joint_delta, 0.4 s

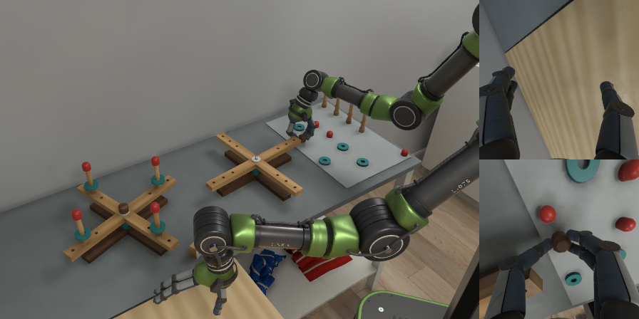R joints 24 19 75 28 -79 116, 569 -402 41, -12 -10 -99, -78 -61 15, 19, tips 0 -17 144, 12 19 146, -12 19 146. L joints 23 34 68 0 -110 0, 673 471 151, 49 21 -85, -78 -33 -53, 126, tips 0 75 145, 12 -74 147, -12 -74 147. Torso joints 673. Base. Camera 398 1017 1033, 22 -76 -62, -96 -29 1

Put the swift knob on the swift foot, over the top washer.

R484514578458421276485t500529485i500474488m500474489 L500500499500500500500 B500500500
